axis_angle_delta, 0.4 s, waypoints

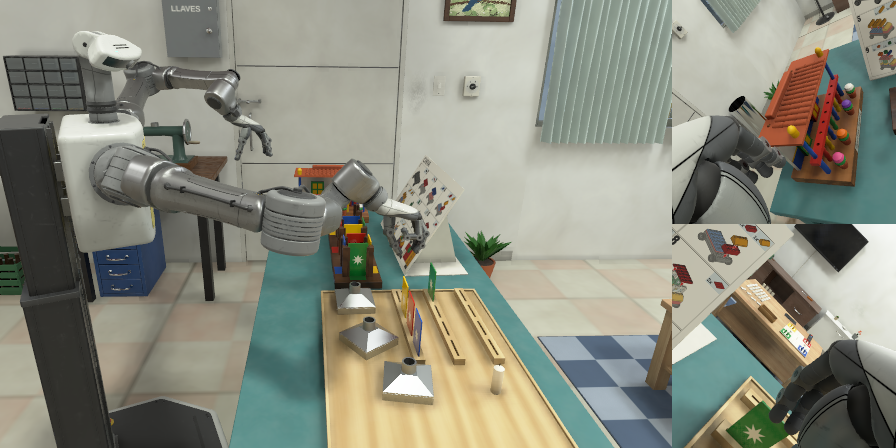R 692 -354 157, 13 -15 -98, 96 -25 16, 26, tips 15 31 134, 26 72 135, 7 72 136, -11 43 71. L 512 332 266, 0 0 -100, -97 -26 0, 104, tips 9 10 133, 25 -112 135, 6 -113 135, -11 -113 131. Base. Camera 37 -1272 649, 42 84 -36, 90 -44 1

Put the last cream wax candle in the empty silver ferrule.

right position: -1.9 -15.1 -0.7; rotation: 0.40 -0.61 -0.69 5.6; gripper: 2.9; thumb: 0.0 -0.3 0.1; index: 0.0 0.0 0.0; middle: 0.0 0.1 0.0; ring: 0.0 0.0 0.0
left position: 0.0 0.0 -0.1
base: 0.0 0.0 0.0
